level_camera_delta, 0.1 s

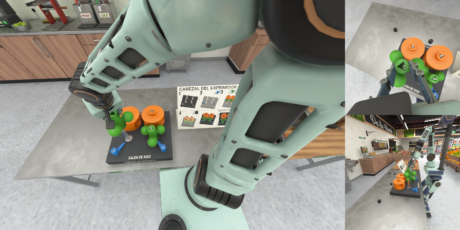R -268 413 317, -29 89 35, 77 0 64, 43. Base. Camera 672, 0 79 61, 100 0 0

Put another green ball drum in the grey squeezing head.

R498510500500499501491
